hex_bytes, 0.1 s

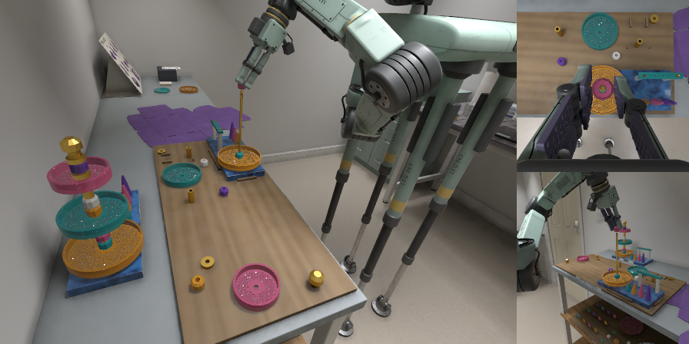R -28 159 720, -47 86 -19, -38 0 93, 23. Base. Camera 450, 4 53 85, 100 -7 0

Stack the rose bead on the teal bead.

7F080081A800800800E61800800800
